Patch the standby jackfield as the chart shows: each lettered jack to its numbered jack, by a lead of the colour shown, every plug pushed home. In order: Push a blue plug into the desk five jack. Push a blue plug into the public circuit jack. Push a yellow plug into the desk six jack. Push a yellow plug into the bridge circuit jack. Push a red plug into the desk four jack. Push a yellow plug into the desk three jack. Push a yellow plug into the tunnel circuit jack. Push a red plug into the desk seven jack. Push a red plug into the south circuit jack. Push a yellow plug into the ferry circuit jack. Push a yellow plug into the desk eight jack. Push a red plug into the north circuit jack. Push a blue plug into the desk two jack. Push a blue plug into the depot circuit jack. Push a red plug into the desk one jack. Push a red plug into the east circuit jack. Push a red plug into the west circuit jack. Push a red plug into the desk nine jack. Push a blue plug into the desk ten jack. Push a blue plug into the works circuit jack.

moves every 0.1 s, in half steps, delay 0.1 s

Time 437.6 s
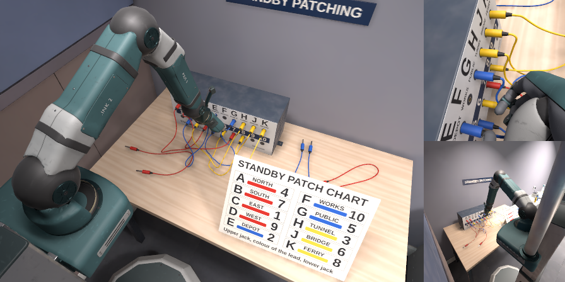C549 R484699447487558580564567462015t517526607i517568608m507543573e450571385

R419504479493462484500
R416508488494456483500
R414510491494456483500
R415510492494456483500
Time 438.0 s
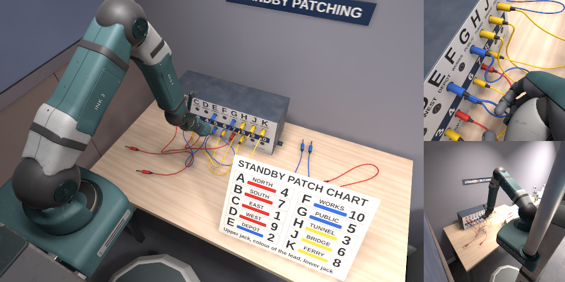C549 R468699440474563573578558478014t517526607i517568608m507543574e445566385

R416510491496456482500
R416510491496454482500
R418508492496456482500
R429506492497464486500
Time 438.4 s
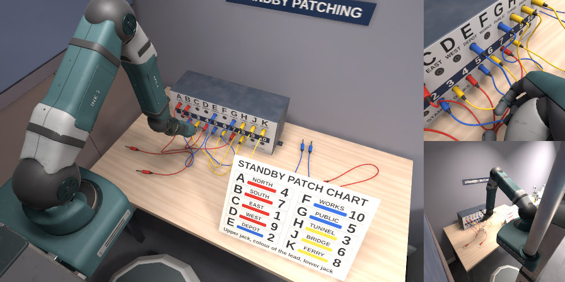C549 R450702437461571559589546504014t517526607i517568608m507543574e438567389

R446506495499472490500
R469504497500484494500
hold
hold
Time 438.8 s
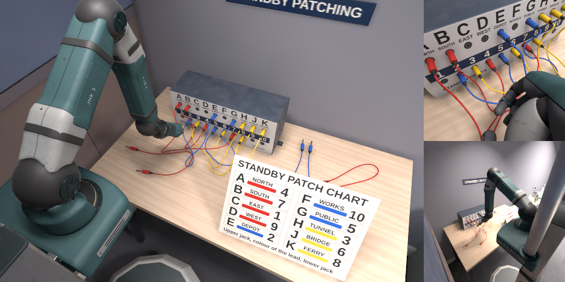C549 R439703436456575549590538522014t517526607i517568608m507543574e433567391

hold
hold
hold
R486512503503492497500
R470526504508484491500
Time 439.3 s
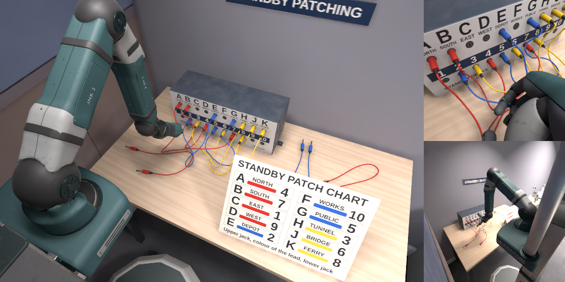C549 R439703436456575549590538522014t517526607i517568608m507543574e432567391

R449544506514476486500
R434558508518468481500
R424568509521464479500
R421570509522462477500
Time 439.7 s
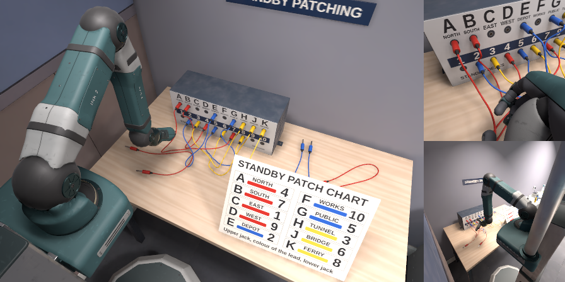C549 R429712437455575548588526540014t517526607i517568608m507543574e428579399

R421568509524464479500
R425564508522468480500
R441552506518474484500
R458536503513482490500
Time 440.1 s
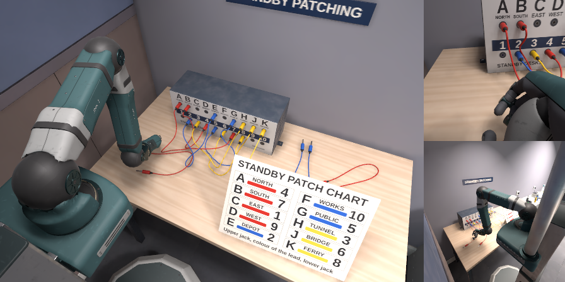C549 R413726439455575548576504565014t517526607i517568608m507543574e418601407

R476518502507490496500
hold
hold
R500500500500500500500
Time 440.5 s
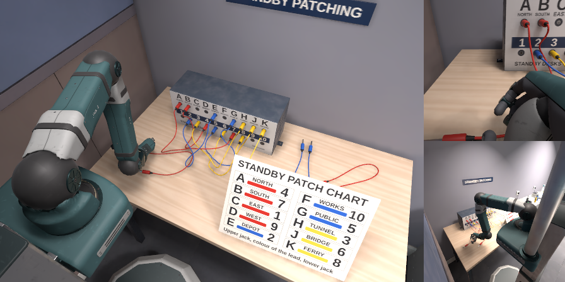C549 R407731439454574549570497571014t517526607i517568608m507543574e414609408

R499500501
R487506510500496500500
R473512519500494500500
R459520527500490500500
R452526529500488500500
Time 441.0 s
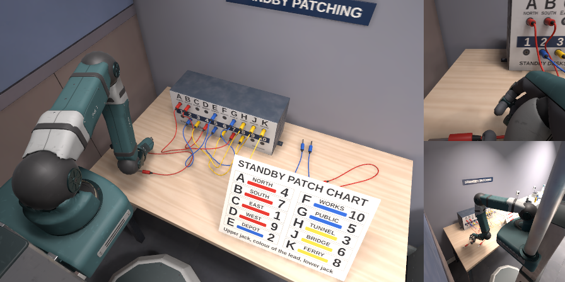C549 R404732442453574548569497573014t517526607i517568608m507543574e412610408

R465528521500492500500
R482530510500496500500
R494528503
R499524501
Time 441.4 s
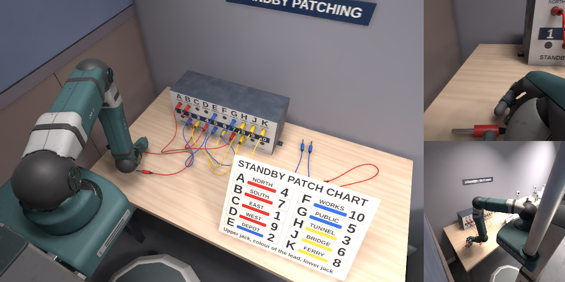C549 R397739446450574545564497577014t517526607i517568608m507543574e407615408

R500514500
Rm499501501
Rt500499500
Rm499501502
